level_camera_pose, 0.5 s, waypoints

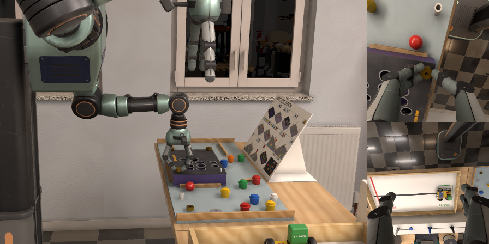R 40 115 922, 0 100 0, -12 0 99, 126, tips 0 -75 146, 12 74 147, -12 74 147. L -7 568 1679, 0 100 0, -97 0 -23, 14, tips 0 15 144, 12 -15 145, -12 -17 146. Base. Camera 649, 1 23 97, 100 -2 0
R510529481500600500488500599126t500500500i500500500m500500500 L498642670500600500403500477014t500500500i500500500m500500500 B500500500

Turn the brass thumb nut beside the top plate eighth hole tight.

L498642671500600500441500580001t500478489i500516493m500519492
